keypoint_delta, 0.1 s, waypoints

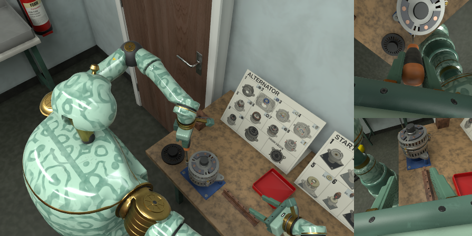R 260 1060 412, -58 48 66, 75 1 66, 60. L 7 1008 651, 0 100 1, -29 1 -96, 29. Base. Camera 1283, -2 80 60, 100 3 0

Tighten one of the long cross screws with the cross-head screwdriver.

R500501500500499500501498500 L499502499497500542507501462 B500501500
